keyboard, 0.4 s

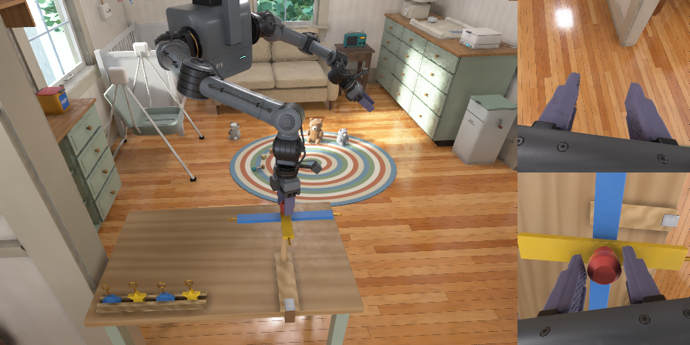R 63 674 761, -1 100 0, 31 0 -95, 43. L 490 642 1393, 74 63 -22, -29 0 -96, 52. Base. Camera 937, -2 58 81, 100 3 0

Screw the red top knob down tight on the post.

R> a1 q30 x19
